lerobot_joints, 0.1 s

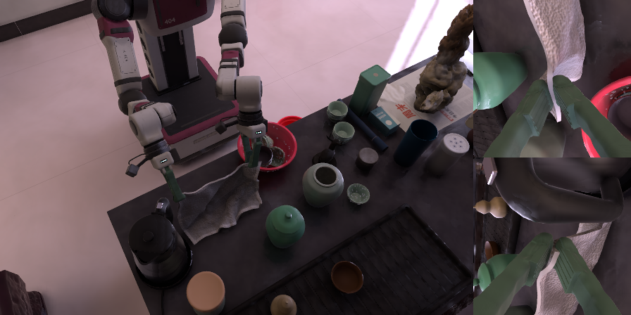R joints 39 17 91 10 -77 -79, 653 -287 150, 79 0 -62, -62 0 -79, 2. L joints 79 -15 32 4 -73 122, 657 -63 149, 47 -22 -86, -88 -1 -48, 2. Torso joints 370. Camera 1111 -378 1021, -47 28 -84, 50 86 0
{"right_j1.pos": 38.8, "right_j2.pos": 16.7, "right_j3.pos": 91.3, "right_j4.pos": 10.4, "right_j5.pos": -77.1, "right_j6.pos": -79.0, "right_grip.pos": 2, "left_j1.pos": 79.4, "left_j2.pos": -15.2, "left_j3.pos": 32.2, "left_j4.pos": 4.3, "left_j5.pos": -73.2, "left_j6.pos": 121.9, "left_grip.pos": 2, "t1.pos": 369.7}

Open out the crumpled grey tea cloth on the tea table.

{"right_j1.pos": 32.3, "right_j2.pos": 16.3, "right_j3.pos": 97.2, "right_j4.pos": 10.4, "right_j5.pos": -75.7, "right_j6.pos": -79.3, "right_grip.pos": 0, "left_j1.pos": 79.8, "left_j2.pos": -15.1, "left_j3.pos": 30.6, "left_j4.pos": 9.0, "left_j5.pos": -78.0, "left_j6.pos": 122.0, "left_grip.pos": 0, "t1.pos": 369.7}
